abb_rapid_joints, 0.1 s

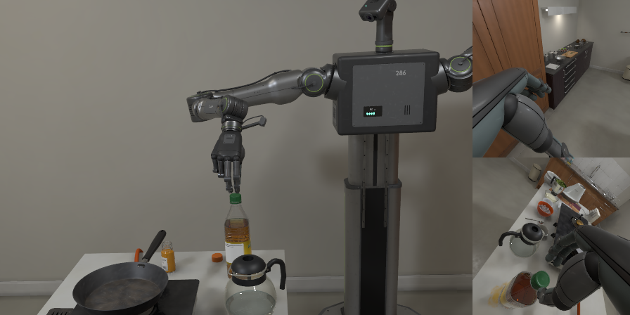R joints 4 80 121 60 -69 41, 527 -541 1161, 0 0 -100, 99 -12 0, 50, tips 17 22 148, 28 90 149, 7 90 149, -12 48 78, -26 46 71. L joints 46 121 138 92 -81 114, 433 413 1534, 49 -23 -84, -62 -77 -15, 114, tips 18 13 147, 25 -124 148, 5 -124 149, -15 -125 145, -33 -123 122. Torso joints 888. Camera 1987 -413 1656, -96 -8 -27, -7 100 -6
T_ROB_R: MoveAbsJ [3.9,80.2,120.8,59.5,-69.3,41.3], vmax, fine, tool0;
T_ROB_R: g_MoveTo 50.2;
T_ROB_R: Set_thumb [17.4,21.8,148.3];
T_ROB_R: Set_index [28.4,89.6,149.1];
T_ROB_R: Set_middle [7.4,89.9,149.3];
T_ROB_R: Set_ring [-11.7,48.2,78.3];
T_ROB_R: Set_little [-25.5,46.2,70.5];
T_ROB_L: MoveAbsJ [45.9,120.6,138.2,92.2,-81.1,114.4], vmax, fine, tool0;
T_ROB_L: g_MoveTo 114.2;
T_ROB_L: Set_thumb [17.9,12.6,147.0];
T_ROB_L: Set_index [25.1,-124.1,148.4];
T_ROB_L: Set_middle [4.8,-124.5,149.1];
T_ROB_L: Set_ring [-14.9,-125.3,144.6];
T_ROB_L: Set_little [-33.4,-123.0,122.4];
Set_torso [888.2];

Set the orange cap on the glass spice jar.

T_ROB_R: MoveAbsJ [4.2,81.3,120.7,60.6,-69.1,41.5], vmax, fine, tool0;
T_ROB_R: g_MoveTo 50.1;
T_ROB_R: Set_thumb [17.1,21.9,148.5];
T_ROB_R: Set_index [28.6,89.5,149.1];
T_ROB_R: Set_middle [7.5,90.2,149.3];
T_ROB_R: Set_ring [-11.8,48.2,78.4];
T_ROB_R: Set_little [-25.3,46.2,70.6];
T_ROB_L: MoveAbsJ [45.6,120.9,138.2,92.2,-80.7,114.4], vmax, fine, tool0;
